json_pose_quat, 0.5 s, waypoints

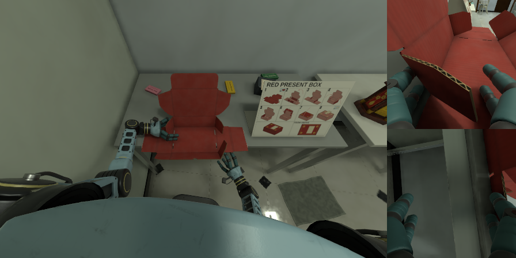R 404 -131 706, 83 56 -5, 12 -9 99, 110, tips 18 -63 131, 19 63 131, -19 63 131, -19 -63 131. L 491 170 808, 30 -90 -31, -95 -32 2, 89, tips 19 53 131, 19 -53 131, -19 -53 131, -19 53 131. Base. Head 8 58. Camera 118 10 1432, 53 7 -85, 14 -99 0
{"right": {"position": [0.404, -0.131, 0.706], "rotation": [0.279, 0.385, 0.615, 0.629], "gripper": 0.110, "thumb": [0.018, -0.063, 0.131], "index": [0.019, 0.063, 0.131], "middle": [-0.019, 0.063, 0.131], "ring": [-0.019, -0.063, 0.131]}, "left": {"position": [0.491, 0.170, 0.808], "rotation": [0.351, 0.661, -0.467, 0.472], "gripper": 0.089, "thumb": [0.019, 0.053, 0.131], "index": [0.019, -0.053, 0.131], "middle": [-0.019, -0.053, 0.131], "ring": [-0.019, 0.053, 0.131]}, "base": [0.000, 0.000, 0.000], "head": [0.141, 1.010]}

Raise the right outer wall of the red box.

{"right": {"position": [0.403, -0.135, 0.735], "rotation": [0.175, 0.459, 0.588, 0.643], "thumb": [0.019, -0.062, 0.131], "middle": [-0.019, 0.062, 0.131], "ring": [-0.019, -0.062, 0.131]}, "left": {"position": [0.489, 0.170, 0.798], "rotation": [0.339, 0.657, -0.478, 0.474], "gripper": 0.074, "thumb": [0.019, 0.052, 0.131], "index": [0.019, -0.047, 0.132], "ring": [-0.019, 0.049, 0.132]}}
